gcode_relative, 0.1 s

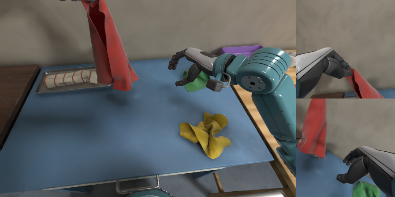R 491 -128 944, 22 45 -87, 93 19 33, 44, tips 15 18 124, 21 76 126, 4 77 125. L 513 75 1168, 62 3 -78, -72 -37 -59, 0, tips 14 -36 126, 21 -50 126, 4 -51 126. Base. Head -6 54. Camera 178 -7 1262, 58 -6 -81, -10 -99 0

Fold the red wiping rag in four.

T1 G91 G1 X3.0 Y2.6 Z0.8 A0.8 B1.1 C-1.2 S43.8
T2 G91 G1 X0.8 Y1.2 Z-0.2 A-2.2 B0.9 C3.0 S0.0
